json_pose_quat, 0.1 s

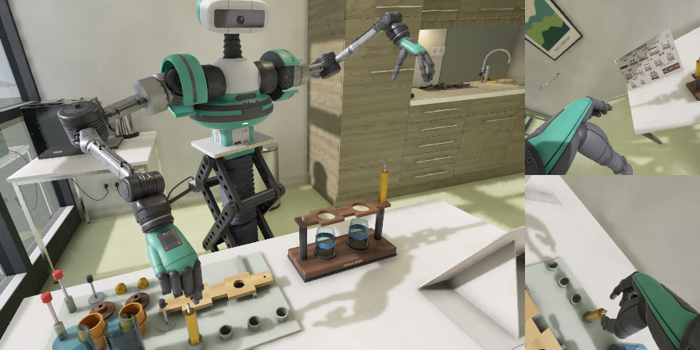R 504 -455 893, -1 0 -100, 100 3 -1, 20, tips 15 22 124, 15 72 125, 6 43 74, -10 40 66, -22 39 59. L 410 489 1205, 0 0 -100, -100 1 0, 96, tips 15 12 123, 21 -106 124, 4 -106 125, -13 -107 122, -28 -104 102. Base. Camera 952 -597 1309, -74 55 -38, 62 79 -5
{"right": {"position": [0.504, -0.455, 0.893], "rotation": [0.004, -0.698, -0.716, 0.004], "gripper": 0.020, "thumb": [0.015, 0.022, 0.124], "index": [0.015, 0.072, 0.125], "middle": [0.006, 0.043, 0.074], "ring": [-0.010, 0.040, 0.066], "little": [-0.022, 0.039, 0.059]}, "left": {"position": [0.410, 0.489, 1.205], "rotation": [0.002, 0.704, -0.710, -0.002], "gripper": 0.096, "thumb": [0.015, 0.012, 0.123], "index": [0.021, -0.106, 0.124], "middle": [0.004, -0.106, 0.125], "ring": [-0.013, -0.107, 0.122], "little": [-0.028, -0.104, 0.102]}, "base": [0.000, 0.000, 0.000]}

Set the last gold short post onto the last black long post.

{"right": {"position": [0.504, -0.462, 0.891], "rotation": [0.003, -0.698, -0.716, 0.004], "middle": [0.006, 0.044, 0.074], "little": [-0.021, 0.039, 0.059]}}
